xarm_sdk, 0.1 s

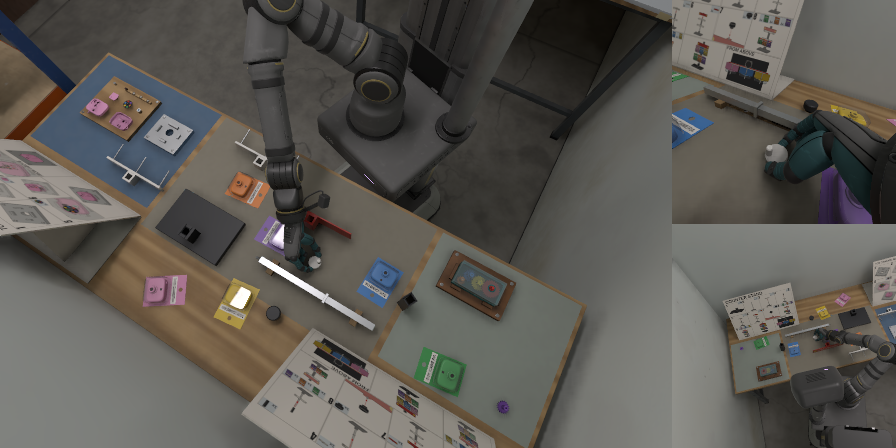R 421 182 812, -19 53 -83, 94 34 0, 14, tips 13 21 104, 13 57 105, 5 37 55. Base. Camera 493 375 1640, -20 -26 -95, -75 66 -2
arm.set_servo_cartesian([421.0, 182.5, 811.8, -180.0, -34.3, 109.7])
arm.set_gripper_position(144)
arm.move_thumb(13.5, 20.8, 104.4)
arm.move_index(12.9, 57.4, 105.3)
arm.move_middle(5.4, 36.6, 55.5)
base.move(0.0, 0.0, 0.0)

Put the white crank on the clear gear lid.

arm.set_servo_cartesian([420.9, 182.8, 833.5, -179.9, -34.3, 109.7])
arm.set_gripper_position(2)
arm.move_thumb(13.6, 34.3, 101.3)
arm.move_index(14.9, 43.8, 102.2)
arm.move_middle(5.4, 36.7, 53.8)
base.move(0.1, -0.1, 0.0)
